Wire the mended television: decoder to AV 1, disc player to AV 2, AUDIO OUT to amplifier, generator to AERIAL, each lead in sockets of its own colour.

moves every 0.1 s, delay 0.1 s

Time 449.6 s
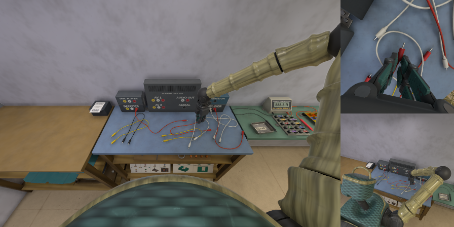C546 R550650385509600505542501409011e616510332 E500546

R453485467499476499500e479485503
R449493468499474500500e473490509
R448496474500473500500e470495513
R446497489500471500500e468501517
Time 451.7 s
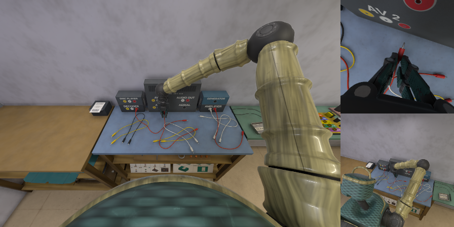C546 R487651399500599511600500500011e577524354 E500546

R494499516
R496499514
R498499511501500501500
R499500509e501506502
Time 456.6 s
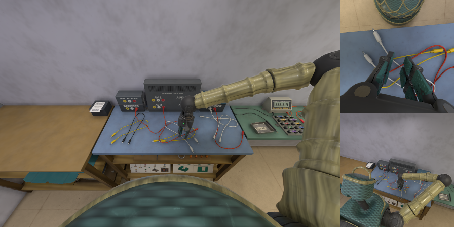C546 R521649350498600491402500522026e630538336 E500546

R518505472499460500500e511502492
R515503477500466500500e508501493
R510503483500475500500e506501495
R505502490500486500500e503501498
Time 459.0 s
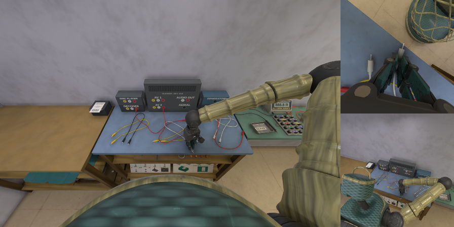C546 R530662342504600491406500465011e632545337 E500546

R499494500500501500500
R499482501
R495472504500509500500e504487493
R488469511500521500500e500487496
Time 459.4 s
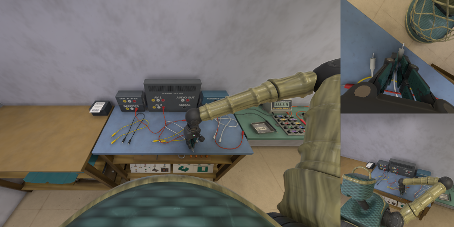C546 R530657342503600491406500467011e632543335 E500546

R483474517499531500500e494488501
R480480520499537500500e488490505
R479488519500540500500e487493507
R479494520500540500500e485496509
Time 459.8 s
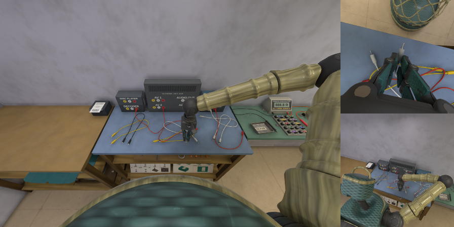C546 R521647350498599490402500522011e629537336 E500546

R478497521500540500500e484496510
R478498521500540500500e484496510
R479498521501541500500e484495509
R479499521501541501500e482495509
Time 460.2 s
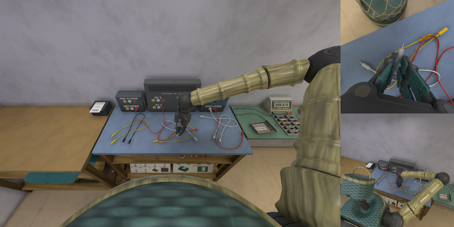C546 R512646359493599493432501573011e621535341 E500546

R479499520500540501500e481494509
R479498521500540500500e480492509
R479498521501541500500e478491509
R479498520501541500500e477491509
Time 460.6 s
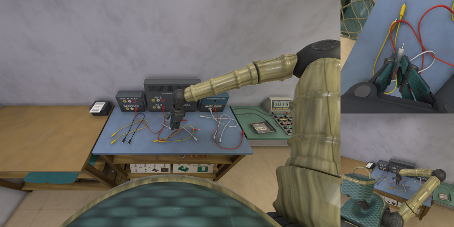C546 R504645367490599497478501598011e615533344 E500546

R479498521501540501500e475490509
R479498521500540501500e472490509
R479498521500541500500e471489509
R479498520500541500500e469489508
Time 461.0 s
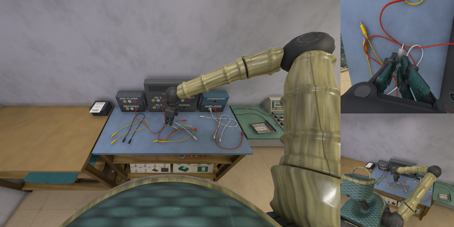C546 R495645376489599504538501593011e604529348 E500546

R479498520501540500500e469488507
R479498521501540500500e467490507
R479498521501541500500e465490507
R479498521501541500500e464491506
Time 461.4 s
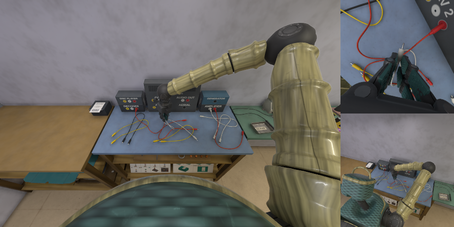C546 R485644386494599510588500548011e586523352 E500546

R481502522501537500500e466495506
R484509524501532500500e468502508
R489514523501523500500e475508508
R495517519500511500500
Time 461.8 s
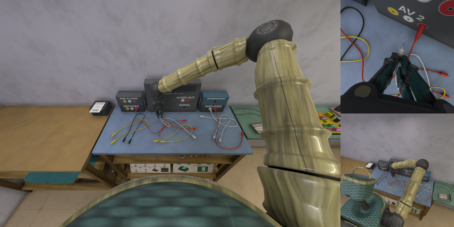C546 R478646395500599512600500506011e575523354 E500546

R499514513
R500506506501501501500
hold
hold
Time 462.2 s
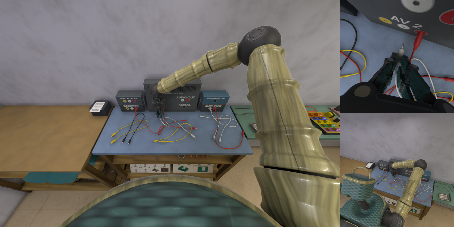C546 R478650400500599512600500500011e571527356 E500546

hold
hold
R496499506
R492499512
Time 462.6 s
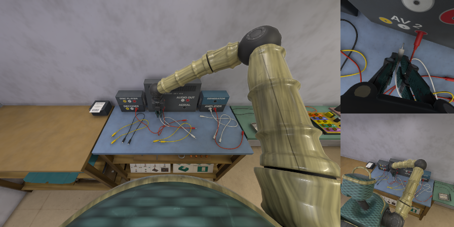C546 R477650401500599512600500500011e571527357 E500546

R493500515
R496500515e498507503
R499499512
R500499509501500500500
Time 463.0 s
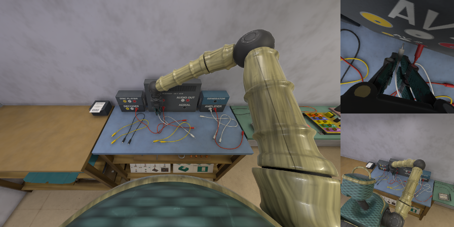C546 R475650407500599512600500500011e569530358 E500546

R500500507
R499500505501500500500
R500500504
R500500503
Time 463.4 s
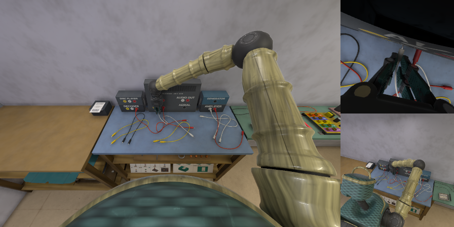C546 R475650409500599513600500500011e568530358 E500546

hold
hold
R500500506501500500500
R500500511502500500500
R500500514
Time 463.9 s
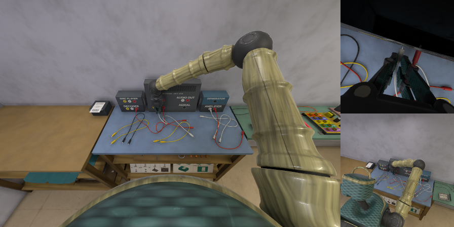C546 R475650410500599513600500500011e567530359 E500546

R500500516503500500500e499503501
R500500514
R500500513
R500500508503499500500
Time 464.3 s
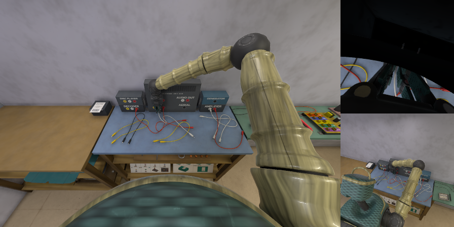C545 R475650412500599512600500500011e567532360 E500546

R500500503501499500500
R500500502
hold
R500500502
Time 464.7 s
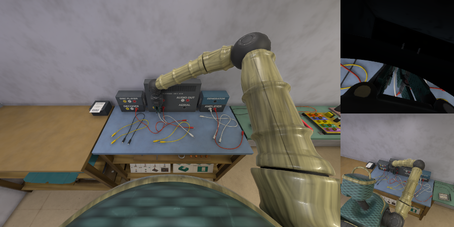C546 R475650411500599512600500500011e567531359 E500546

hold
R500500502501500500515
hold
hold
hold
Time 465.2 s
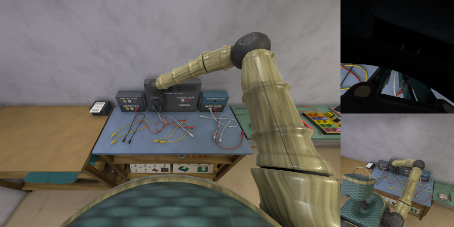C546 R475650411500599513600500500026e567531358 E500546

R500498499
R500490496
R503481492500502500500e509488495
R518483486500513500500e517482491
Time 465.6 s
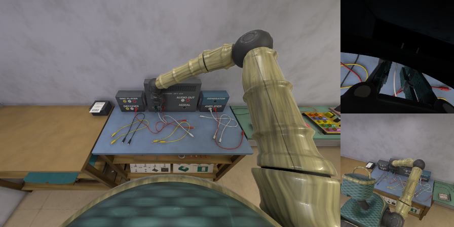C546 R476646409500599513600500499026e569528357 E500546

R535491483499525500500e523479488
R546499484499532501500e526481487
R551503488499536500500e527483487
R553506490498538500500e526486488
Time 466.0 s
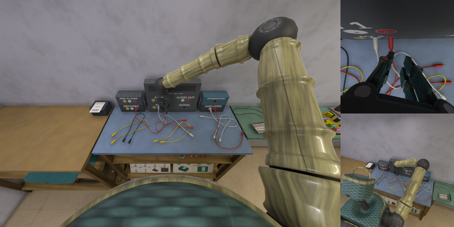C546 R494644403505599511590501456026e579519352 E500546

R553507490498538500500e527488488
R553508490499538500500e527490488
R552509490499538500500e526492488
R550508491499537500500e525492487
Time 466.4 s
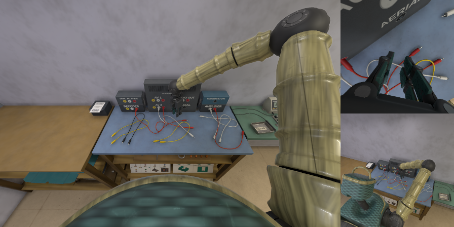C546 R516648399508599506552500415026e591515347 E500546

R547507491500534500500e525493487
R536505493500526500500
R523503495499517500500
R510502498499508500500
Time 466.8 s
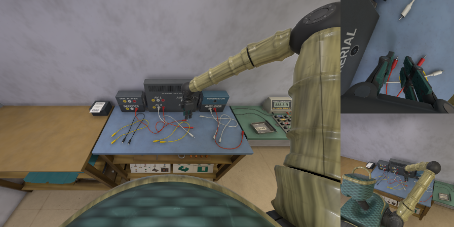C546 R532651396509600502515500401026e599513342 E500546

hold
R500500500500500499500
hold
R498500500
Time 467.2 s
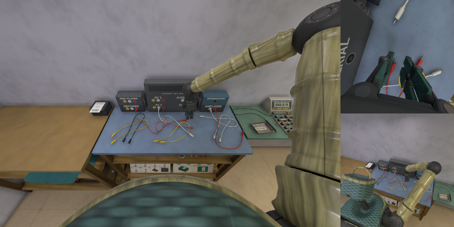C546 R533651396510600501513500401026e599513342 E500546

R491503501
R483507501500501500500
R475511501500502500500e480508512
R473513501500502500500e478510513
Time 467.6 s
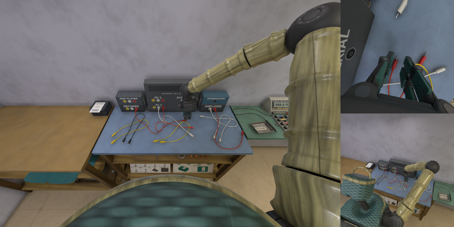C546 R528653396510600501512500401026e596514344 E500546

R479515500500502500500e481510512
R486516500e486510510
R493515500e492509507
R498513500
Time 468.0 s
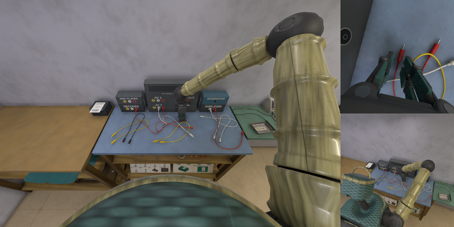C546 R520660397510600500510499400026e588518349 E500546

R500507500
hold
hold
hold
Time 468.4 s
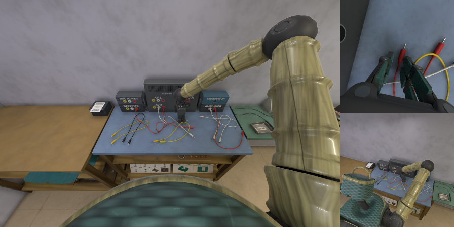C546 R520662397509600501510500400026e586520351 E500546

R500501500500500500474
hold
hold
hold
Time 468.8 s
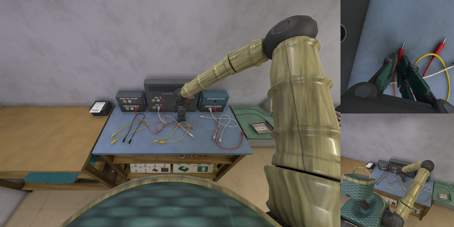C546 R520662397509600501510500400011e587520350 E500546

R500499499
R500490499
R498478500500498500500e506489493
R491469499500488500500e505486491
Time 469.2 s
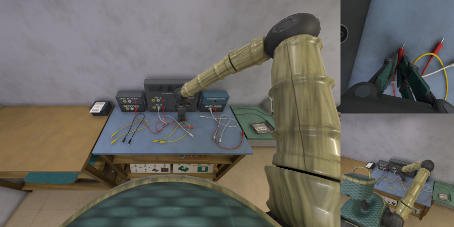C546 R520659396509600501510500401011e587519350 E500546

R483468498500478500500e502486492
R476470498500470499500e497491496
R472474498500466499500e497495498
R472476498500464500500e497496499
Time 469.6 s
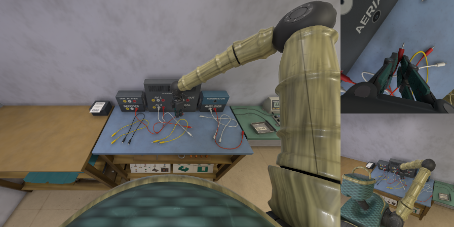C546 R510645396509599505550500413011e587513347 E500546

R472476498500464500500e498496499
R472475497500464500500e499498499
R471476497501464500500e498500500
R471475498501464500500e499500500
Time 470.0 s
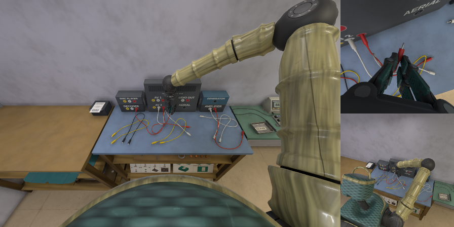C546 R498634395506599510587500451011e586511346 E500546

R472477499500464500500e499501501
R476486504500468500500e497507505
R481498509500475500500e496512508
R489509512500486501500
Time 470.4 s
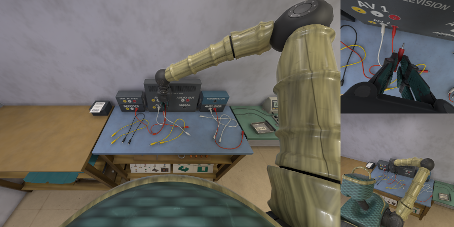C546 R488628396501599511600500496011e585514348 E500546

R496513512
R500509508
hold
hold
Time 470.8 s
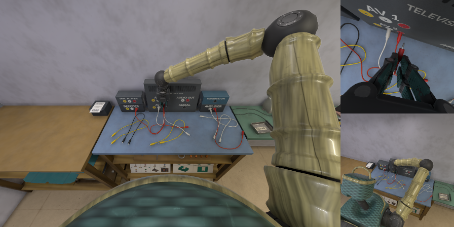C546 R487632400499599511600501500011e584517350 E500546

hold
hold
R496499506
R492499513
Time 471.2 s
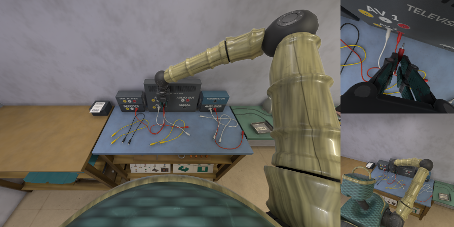C546 R487632400500599512600501500011e584517350 E500546

R492499515e492507505
R495499514e495507504
R499499512501500500500e497505503
R500500509
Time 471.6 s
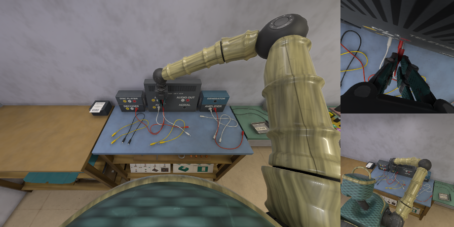C546 R484631406500599512600500500011e580520352 E500546

R500500507501500500500
R500500505
hold
R500500502
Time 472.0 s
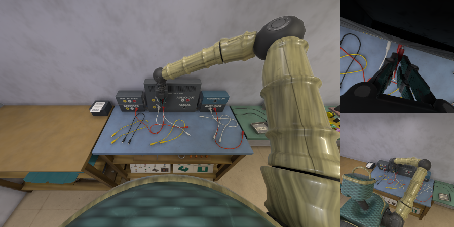C546 R484632409500599512600500500011e580521352 E500546

hold
hold
R500499506501500500500
R499499511502500500500
R499499514
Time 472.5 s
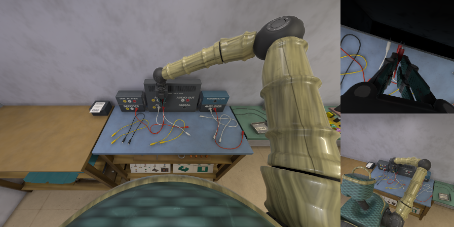C546 R484632409500599512600500500011e580521353 E500546

R499499515503499500500
hold
hold
R500500508503500501500
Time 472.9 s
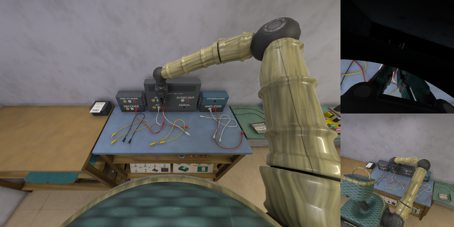C545 R484632411500599511600500500011e578522354 E500546

R500500503502500501500e503500499
R499500502e502501500
R499500502
hold
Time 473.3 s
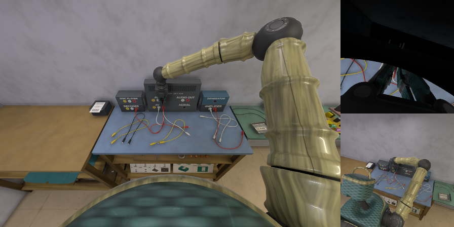C546 R484631410500599512600500500011e580521353 E500546

hold
R499500502500499500515
hold
R499500501501500500500
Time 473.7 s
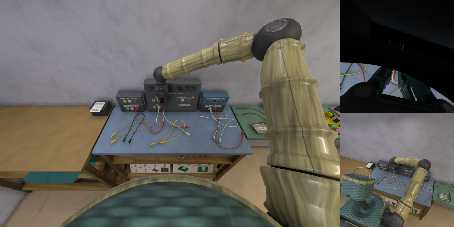C546 R484632411500599512600500500027e580522353 E500546

hold
R500494498
R500484494
R500482484500492500500
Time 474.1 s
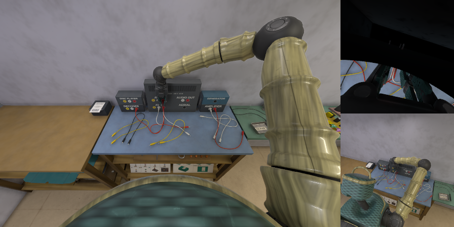C546 R484629410500599512600500500026e580519351 E500546

R501490471499479500500e519497494
R502502462499469500500e524505496
R503510457499463500500e524508497
R501516455499461500500e521510498
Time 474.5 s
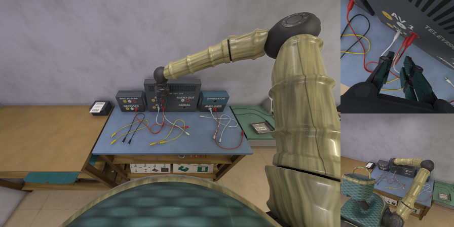C546 R485628395495599511592500540026e589519349 E500546

R501520455499460499500e520514500
R502523455499460499500e516518502
R503523456499461500500e514517502
R502523455499461500500e510517503
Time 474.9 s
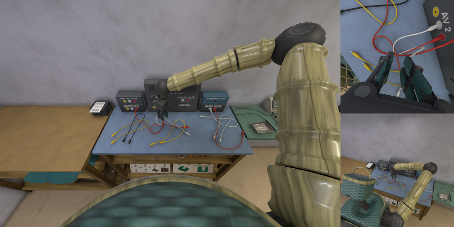C546 R486636378491599507559499580026e594524349 E500546

R501523456499461499500e507516504
R502522457499462499500e503517505
R502521458499464499500e502514505
R502517465499470500500e500511504
